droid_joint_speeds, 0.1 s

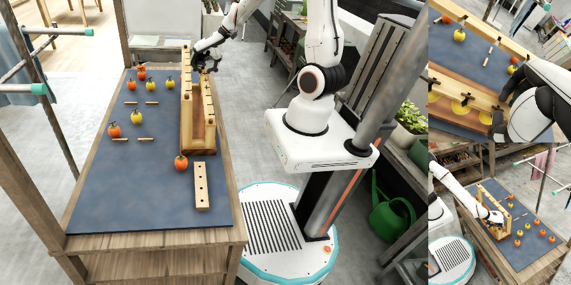R joints 65 16 115 40 47 -105, 394 -417 957, 0 5 -100, 98 -18 -1, 9, tips 24 45 155, 25 89 156, 9 62 105, -14 58 91, -30 56 84. Torso joints 541. Base. Camera 536 713 1484, -14 -75 -64, -99 14 6

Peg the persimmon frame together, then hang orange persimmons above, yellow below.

[0.08, -0.22, 0.03, -0.26, 0.17, 0.12, 0.93, 0.000, 0.000, 0.000, 0.000, 0.000, 0.000, 0.000, 0.000, 0.000, 0.000, 0.000, 0.000, 0.000, 0.000, 0.000, 0.000, 0.000, 0.000, 0.00]
